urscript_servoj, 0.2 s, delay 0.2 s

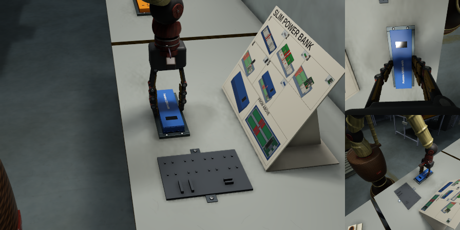R joints -27 38 20 84 0 37 -56, 603 294 37, 1 0 -100, -99 12 -1, 60. Torso joints 249. Camera 328 -716 683, 23 81 -55, 96 -27 0
servoj([-0.4731, 0.6603, 0.3521, 1.4708, -0.0016, 0.6416, -0.9762])
rq_move(139)
set_torso([0.249])

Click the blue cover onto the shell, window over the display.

servoj([-0.4757, 0.6523, 0.3486, 1.4729, -0.0099, 0.6536, -0.9647])
rq_move(126)
